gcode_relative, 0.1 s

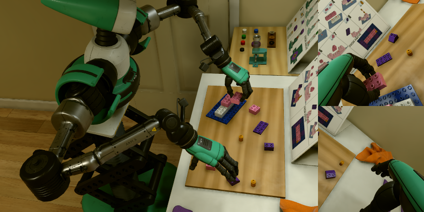R 462 -313 942, 1 0 -100, 100 0 1, 96, tips 15 -12 123, 21 106 124, 4 106 125, -13 107 122, -28 104 102. L 497 106 868, 2 -1 -100, -95 31 -2, 26, tips 15 -27 124, 24 -67 125, 7 -68 125, -10 -40 59, -21 -40 54. Base. Camera 578 -957 1743, -27 72 -64, 96 24 -14

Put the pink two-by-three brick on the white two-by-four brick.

T2 G91 G1 X-15.7 Y-2.4 Z-7.5 A0.1 B0.4 C-1.4 S10.7
